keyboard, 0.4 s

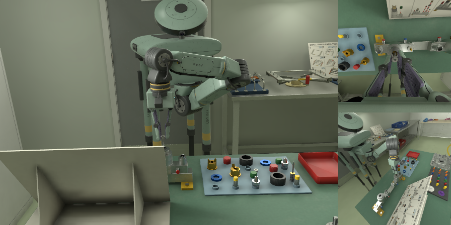R -39 387 932, 0 100 0, -100 0 8, 14. Base. Camera 1425, -2 32 95, 100 5 0

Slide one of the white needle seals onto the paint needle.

> f22 s1 x5
